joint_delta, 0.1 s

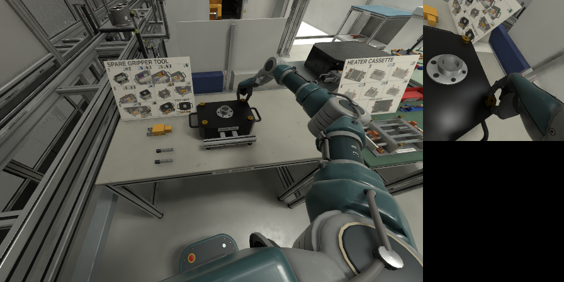R joints 77 51 -73 51 102 -59 -38, 690 -373 956, 0 2 -100, 86 51 1, 4, tips 3 32 124, 27 59 126, 6 44 73, -10 41 65, -21 40 59. Torso joints 708. Base. Head -17 52. Camera 127 -27 1422, 59 -18 -79, -29 -96 0

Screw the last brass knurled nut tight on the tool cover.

R500501500502499500501496t512508498i493491496m500500500l500500500 B500500500
